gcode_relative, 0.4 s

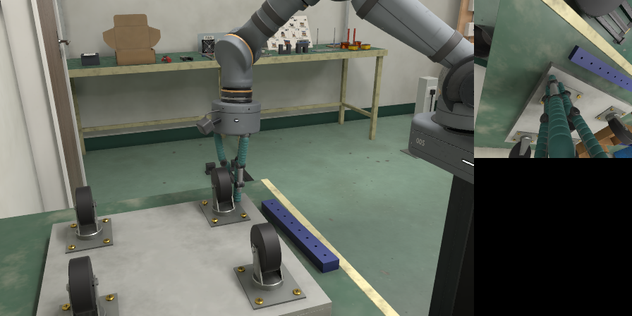R 537 -126 825, 8 8 -99, -96 27 -5, 14. Base. Camera 754 651 1215, -26 -90 -36, -96 29 -2

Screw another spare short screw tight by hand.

G91 G1 X-2.6 Y6.0 Z-0.2 A-0.1 B-0.2 C-37.6 S0.0
